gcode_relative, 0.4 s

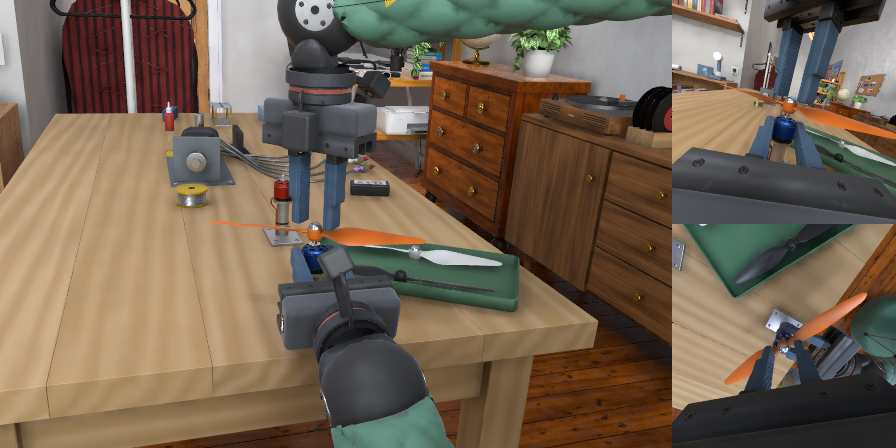R 930 83 126, 0 0 -100, -84 -54 0, 29. L 928 84 74, 97 -18 17, -18 -98 0, 28. Camera 349 353 341, 84 -43 -33, -44 -90 4

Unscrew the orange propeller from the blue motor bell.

T1 G91 G1 X0.2 Y-0.3 Z-0.4 A-0.1 B0.2 C-46.5 S28.6
T2 G91 G1 X0.0 Y0.0 Z0.0 A0.0 B0.0 C0.0 S0.0
